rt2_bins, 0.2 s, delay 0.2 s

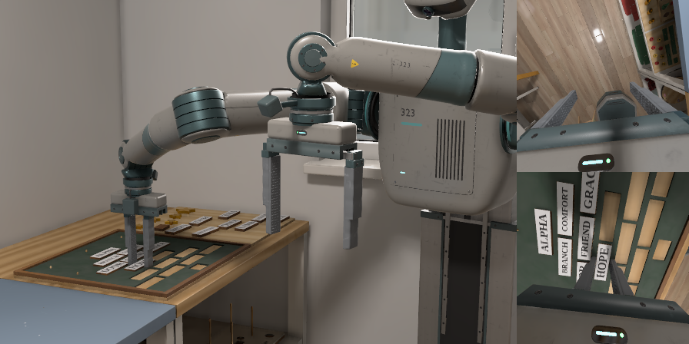R 394 -620 23, 0 0 -100, -25 97 0, 33. L 709 92 272, 0 0 -100, 0 -100 0, 128. Camera 1659 752 572, -77 -61 -18, -62 78 0

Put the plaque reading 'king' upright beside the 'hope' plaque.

0 109 124 134 128 128 128 189 128 128 128 128 128 128 0
